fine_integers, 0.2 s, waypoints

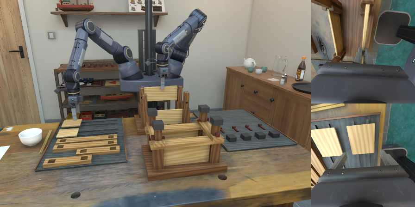R 430 -494 75, 0 0 -100, -100 0 0, 103. L 427 7 213, 0 0 -100, -100 0 0, 7. Base. Camera 1673 -254 562, -93 16 -34, 18 98 0
42957,-49410,7482,22196,-22224,-19,10300,42695,677,21302,-22243,22149,-34,726,0,0,0

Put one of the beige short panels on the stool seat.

42948,-49363,6726,22193,-22228,-25,10300,42697,698,20943,-22246,22149,-38,26,12,14,1
